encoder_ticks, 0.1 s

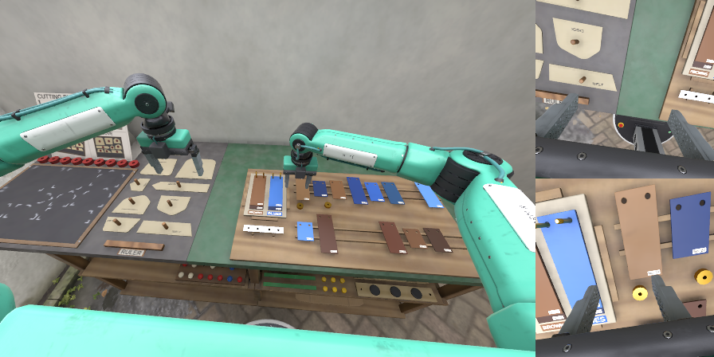R joints 81 23 -92 87 -99 84 64, 624 -67 912, 1 -1 -100, 1 -100 1, 64. L joints 91 59 -81 116 95 -99 58, 509 285 1073, 0 0 -100, 0 -100 0, 110. Torso joints 658. Base. Camera 136 7 1449, 69 5 -72, 7 -100 0
2974,2314,1004,3042,927,3008,2779,64,3086,2721,1127,3373,3129,926,2705,110,658,0,0,2048

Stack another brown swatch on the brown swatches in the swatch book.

2968,2393,1000,3150,920,3010,2808,64,3086,2721,1127,3373,3129,925,2705,110,658,0,0,2048
